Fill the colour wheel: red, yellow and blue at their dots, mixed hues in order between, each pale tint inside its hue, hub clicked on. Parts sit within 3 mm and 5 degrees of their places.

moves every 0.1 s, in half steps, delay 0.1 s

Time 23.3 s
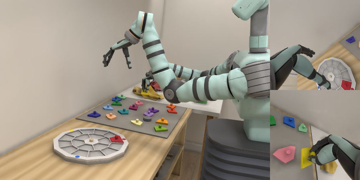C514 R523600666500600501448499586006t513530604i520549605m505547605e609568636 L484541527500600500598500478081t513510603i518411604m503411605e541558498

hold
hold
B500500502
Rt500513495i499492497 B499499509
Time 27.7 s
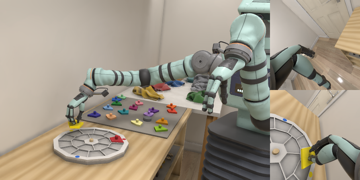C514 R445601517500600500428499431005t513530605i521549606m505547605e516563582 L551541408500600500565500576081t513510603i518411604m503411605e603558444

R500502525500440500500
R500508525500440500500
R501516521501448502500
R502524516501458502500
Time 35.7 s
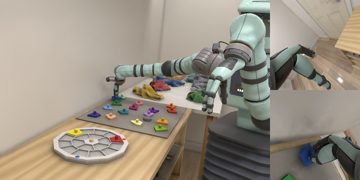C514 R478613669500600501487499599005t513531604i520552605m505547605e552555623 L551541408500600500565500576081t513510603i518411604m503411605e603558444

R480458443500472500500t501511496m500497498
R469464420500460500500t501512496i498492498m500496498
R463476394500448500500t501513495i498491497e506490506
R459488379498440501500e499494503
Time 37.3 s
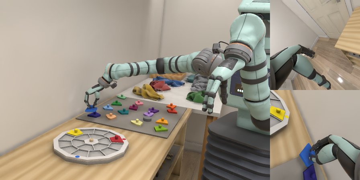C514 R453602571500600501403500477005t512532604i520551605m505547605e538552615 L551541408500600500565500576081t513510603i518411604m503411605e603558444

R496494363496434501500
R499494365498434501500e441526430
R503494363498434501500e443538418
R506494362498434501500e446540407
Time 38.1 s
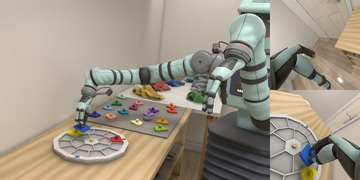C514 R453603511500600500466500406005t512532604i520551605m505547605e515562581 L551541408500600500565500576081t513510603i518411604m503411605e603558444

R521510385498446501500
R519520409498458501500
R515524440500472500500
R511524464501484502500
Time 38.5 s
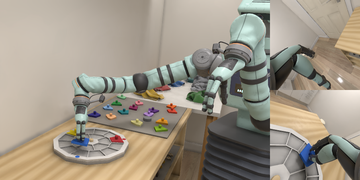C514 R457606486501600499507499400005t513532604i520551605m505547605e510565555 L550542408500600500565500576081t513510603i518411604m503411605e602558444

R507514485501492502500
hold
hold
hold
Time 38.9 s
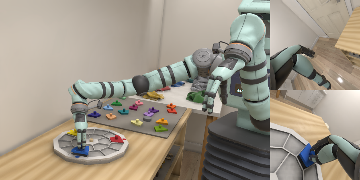C514 R458610481500600500515500401005t513532604i520551605m505547605e510565548 L551541408500600500565500576081t513510603i518411604m503411605e602558445

hold
R499500504498506501500
R496502508498512501500
R499504504
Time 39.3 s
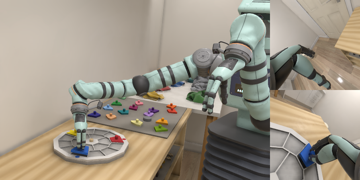C514 R458610481500600499512499401005t513532604i520551605m505547605e510565548 L551541408500600500565500576081t513510603i518411604m503411605e602558445

R503504503
R503504501
R503504501
R504504501
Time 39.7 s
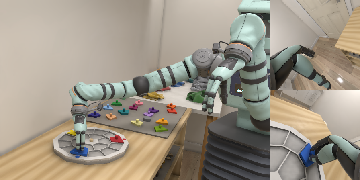C514 R457612482500600499510499400005t513532604i520551605m505547605e510566549 L551541408500600500565500576081t513510603i518411604m503411605e602558445

R504506501
R504504501
R503502501
hold
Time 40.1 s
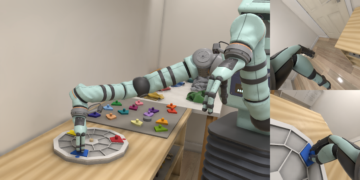C514 R457614482500600499510499400005t513532604i520552606m505547605e511567549 L551541408500600500565500576081t513510603i518411604m503411605e602558445

Rt501513495m500497499
Rt501511496m500498500
hold
Rt501508497i499493498m500498499
R504496499t500503499i500498499m500499499
Rt500499500i500501500m500501500
R504494501t500499500i500502500m500502500
Rt500499500i499502500m500502500
R503494501t500498500i500502500m500503500
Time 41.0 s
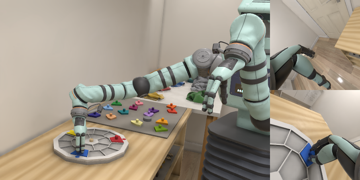C514 R457614482500600499510499400008t512530605i520553606m505548605e511567549 L551541408500600500565500576081t513510603i518411604m503411605e602558444

R503490501t500494500i500505500m500507500
R504478501t500491500i500507500m500509500
R505466502500502500500i500504500
R507460514500510500500i500501500
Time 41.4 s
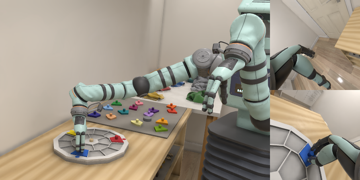C514 R457612482500600499510499400019t512525605i520558606m505555605e510566549 L551541408500600500565500576081t513510603i518411604m503411605e602558445

R511460532500518500500i500499500
R518464557500530500500
R524468579500544500500
R531478599499556498500
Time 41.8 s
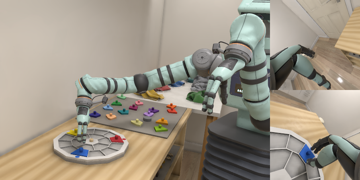C514 R458605486500600499499499400026t512521604i520559606m505558605e511565562 L550541408500600500565500576081t513510603i518411604m503411605e602558445

R534488613499564498500e542472636
R538494618499568498500e552464628
R538496620499570498500e558458615
R538498618500570500500e563462599
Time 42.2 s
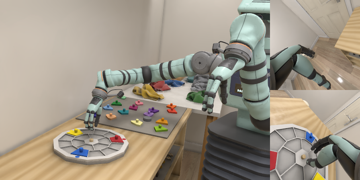C514 R465602512499600499451499413026t512521605i520559606m505559605e519559592 L551541408500600500565500576081t513510603i518411604m503411605e602558444

R538498618500568500500e567476582
R536498621502568499500e571492570
R534498621501570497500e574502561
R534498621502570499500e576506552
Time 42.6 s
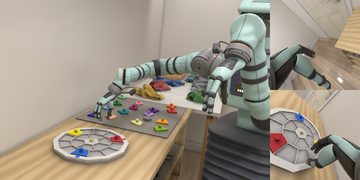C514 R472602535499600499418499443026t512521605i520559606m505559605e535554612 L551541408500600500565500576081t513510603i518411604m503411605e603558444

R535498623502570499500
R535498623502572499500
R533498622502572499500
R535498623502570499500
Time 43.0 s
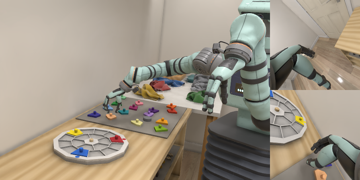C514 R479602561500600499400499492026t512520605i520559606m505559605e552555623 L551541408500600500565500576081t513510603i518411604m503411605e603558444

R535498623504570499500
R535502623504572499500
R534506621502570499500
R531516606502560499500
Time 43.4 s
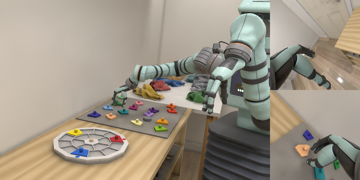C514 R487602590500600499413500549026t512520605i520559606m505559605e566555628 L551541408500600500565500576081t513510603i518411604m503411605e603558444

R526528584502548499500
R519534559502534499500
R513530536502522499500
R509518518
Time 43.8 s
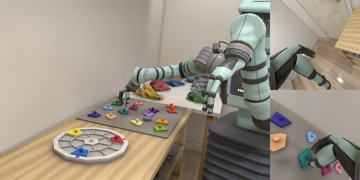C514 R492608608500600500436500577026t512520605i520559606m505559605e573558628 L551541408500600500565500576081t513510603i518411604m503411605e603558444

hold
hold
hold
R503508501t500505500i500494500m500496500
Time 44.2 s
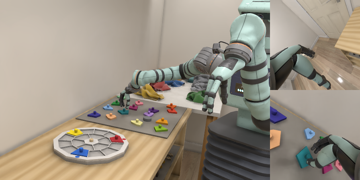C514 R493610611500600500439500579026t512520605i520559606m505559605e573559628 L551541408500600500565500576081t513510603i518411604m503411605e603558444

R503520501
R503522501t500505500i500494500m500496500
R503516501t500505500i500493500m500496500
R504506499t500504500i500494500m500496500
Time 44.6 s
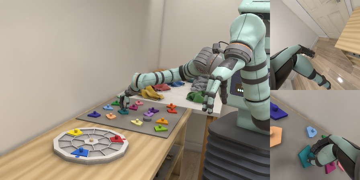C514 R493615611500600500439500579015t512525605i520553606m505554605e573561627 L551541408500600500565500576081t513510603i518411604m503411605e603558444

R504500499t500505500i500493499m500496500
Rt501500500i500498499m500496500
Ri499499499m500496500
Rm500496500
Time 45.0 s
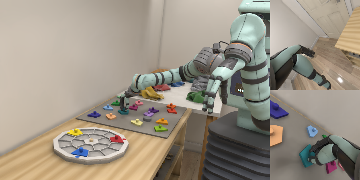C514 R493615611500600500439500579009t512528605i521549606m505549605e574562627 L551541408500600500565500576081t513510603i518411604m503411605e603558444

Rm500495500
Rt500503499i499498499m500500499
Rt501509498i499496499m500499499
R503494501t501512496i499494498m500498498
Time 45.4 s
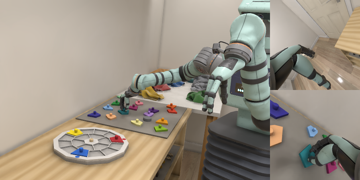C514 R493616611500600500439500579008t513527605i520549605m505547605e574562627 L551541408500600500565500576081t513510603i518411604m503411605e603558444

R503478501t501510497m500497498
R499460498m500496498
R492454488501494502500
R478454474502484499500
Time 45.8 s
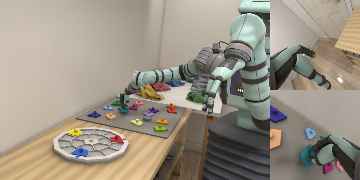C514 R492610610500600500439500579006t512529604i520549605m505547605e573560628 L551541408500600500565500576081t513510603i518411604m503411605e603558444

R458458453502472499500
R441464434500460500500
R427476413498448501500
R421486396498440501500t501511497i499493498m500495498e419494474
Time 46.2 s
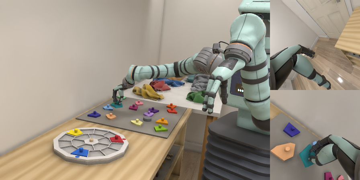C514 R481603599500600501421500562006t512529604i520549605m505547605e564557627 L551541408500600500565500576081t513510603i518411604m503411605e603558444

R421492386499436503500t501512496i498492497
R424494382499434503500
R431494378498434501500t502513496
R439494375498434501500
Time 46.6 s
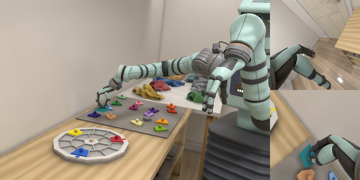C514 R464602573500600501402500518006t512529604i520549605m506547605e546556620 L551541408500600500565500576081t513510603i518411604m503411605e603558444

R445494373499432503500
R451494369497432503500
R459496366496432501500e430516423
R465496364498434501500e434528411
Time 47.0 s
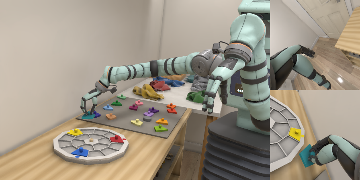C514 R452602545500600501405500468006t512530604i520549605m506547605e529555607 L551541408500600500565500576081t513510603i518411604m503411605e603558444

R470496362498434501500e441534400
R479496361496434501500e448536389
R488498358496434501500e454534376
R495502360499436503500e461528365
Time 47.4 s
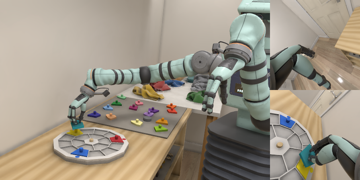C514 R446602515500600500432501427006t512530604i520549605m506547605e516561586 L550541408500600500565500576081t513510603i518411604m503411605e603558444

R500510379499446503500
R505520401498458501500
R508526432498470501500
R507526459499482503500
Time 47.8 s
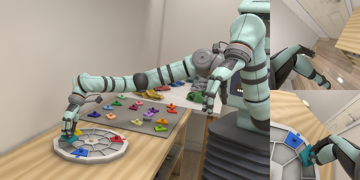C514 R445606491500600500463500407006t512530604i520549605m506547605e510565560 L550542408500600500565500576081t513510603i518411604m503411605e603558444

R506516481
R506502494500498500500t501510497i499493498
Rt501508497i499494498m499497498
hold
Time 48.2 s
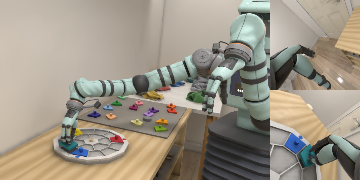C514 R446609487500600500468500405006t512530604i520549605m506547605e510566553 L551541408500600500565500576081t513510603i518411604m503411605e603558444

R502498499
R503502501m500497499
R503504503498502501500
R503508501
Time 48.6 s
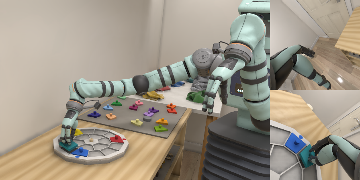C514 R445610487500600499468500405006t512529604i520549605m505547604e510566553 L551541408500600500565500576081t513510603i518411604m503411605e603558444

R504510501
R504510501
R504508501
R504504501
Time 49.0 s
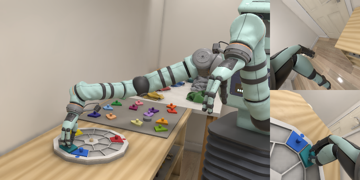C514 R445613487500600499468499405006t512529604i520549605m505547605e511567553 L551541408500600500565500576081t513510603i518411604m503411605e603558444

R503500501
R503498501
hold
hold
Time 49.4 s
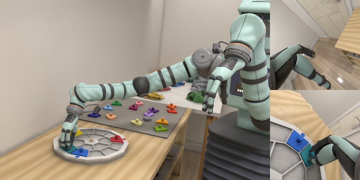C514 R445614487500600499468499405006t512529604i520549605m505547605e511567552 L551541408500600500565500576081t513510603i518411604m503411605e603558444

Rt501507498i499495498m500498499
R504494501t500502500i500498500m500499500
Rt500499500i500501500m500501500
R503494501t500499500i500501500m500501500
Rt500498500i500502500m500502500
R504490501t500498500i500503500m500503500
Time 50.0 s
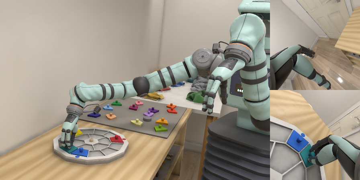C514 R446614487500600499468499405009t512528604i521550606m505548605e511567552 L551541408500600500565500576081t513510603i518411604m503411605e603558444

R504476501t500495500i500506500m500507500
R503464503500502500500t500494500i500507500m500509500
R503460516500508500500
R506460536500518500500t501497500
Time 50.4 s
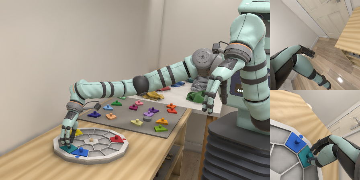C514 R445610488500600499467499406020t512523604i521556606m505555605e510566554 L551541408500600500565500576081t513510603i518411604m503411605e603558444

R510464564500532500500
R513470591500544500500
R515480614500556500500
R516488630499564498500
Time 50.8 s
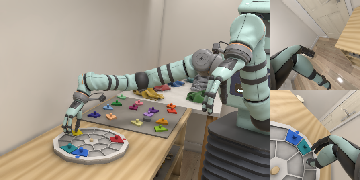C514 R447603501499600499446499416025t513520604i521558606m505558605e512564571 L550541408500600500565500576081t513510603i518411604m503411605e603558444

R516492636499568498500
R517496638500570500500e544466595
R515498639502570499500e544472578
R515498639502570499500e545474567
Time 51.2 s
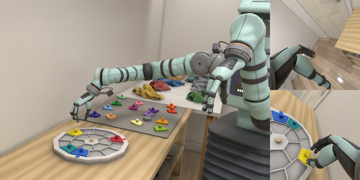C514 R449602530499600499412499452026t513520604i521558606m505558605e521556596 L551541408500600500565500576081t513510603i518411604m503411605e603558444

R515496639502570499500e546480558
R516498641502570499500e545486550
R514502641502572499500
R514506637502570499500
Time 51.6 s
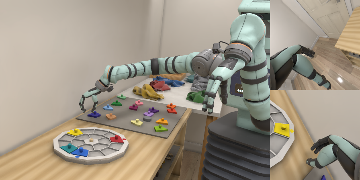C514 R452602560499600499400499502026t513520604i521558606m505558605e532552610 L551541408500600500565500576081t513510603i518411604m503411605e603558444

R513516621502560499500
R511526596502548499500
R509532567502534499500
R508530542502522499500
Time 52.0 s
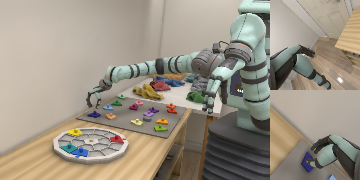C514 R454606585499600499411500545026t513520604i521558606m505558605e539553615 L551541408500600500565500576081t513510603i518411604m503411605e603558444

R505518521
R503504508502504499500
hold
hold
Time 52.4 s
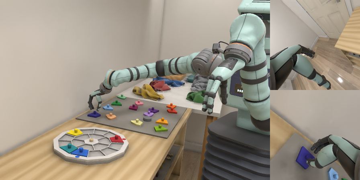C514 R455610591500600500416500554026t513520604i521558606m505558605e539555615 L551541408500600500565500576081t513510603i518411604m503411605e603558444

R504508501t500504500i499496499m500498500
R504520501t500506500i499493499m500496500
R504520501i500494500m500496500
R504516501t500505500i500496500m500496500
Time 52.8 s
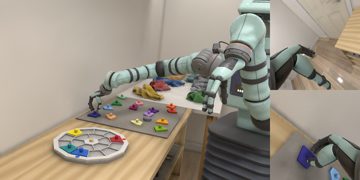C514 R455613591500600501416500554020t513523604i520555605m505557605e539556615 L551541408500600500565500576081t513510603i518411604m503411605e603558444

R504508501t500504500i500496500m500496500
Rt500504500i500495500m500496500
R502496499t500505500i500495500m500496500
Rt499500500i500501500m500496500
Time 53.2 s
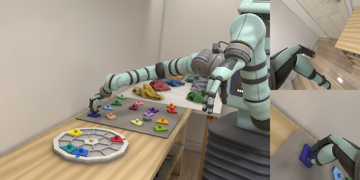C514 R455616591500600501416500554011t513528605i520550606m505552605e540558615 L551541408500600500565500576081t513510603i518411604m503411605e603558444

Rm500496500
Rt500499499m500495500
Rt501507498i499495499m500499499
Rt501511497i499493498m500499498
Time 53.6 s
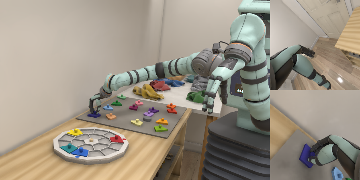C514 R455616591500600501416500554010t512527605i520551606m505547606e539558615 L551541408500600500565500576081t513510603i518411604m503411605e603558444

R503494501t501509498i499495499m500500499
R503478501t501509498i499495499m500498499
R503460497501498502500t501510497i499494498m500497498
R500454487501492502500i499493498m500496498
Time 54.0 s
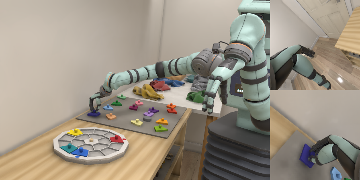C514 R455613591500600501416500554007t512530604i520550606m505549605e540557615 L551541408500600500565500576081t513510603i518411604m503411605e603558444

R494454472500484500500
R487458452500470500500t502510497
R480464431500458500500i498492497
R478474412500448500500t502511497
